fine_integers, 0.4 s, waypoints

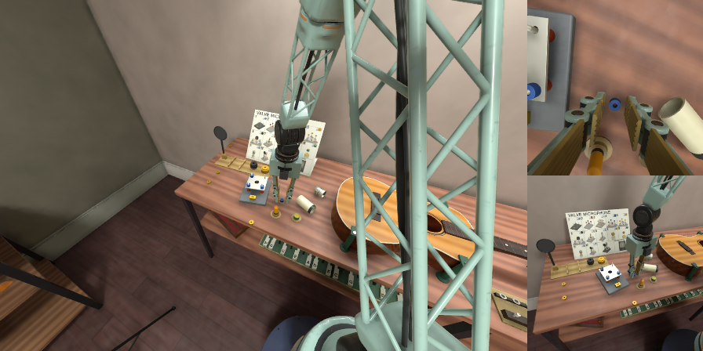R 597 73 26, 0 0 -100, -28 -96 0, 32. Base. Head -5 42. Camera 63 203 653, 74 -6 -67, -8 -100 0
59745,7311,2612,31087,-4477,-31,3215,0,0,0,-800,7327

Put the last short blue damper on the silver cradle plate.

59776,7319,2624,31096,-4479,0,16,-16,11,-1,-798,7327
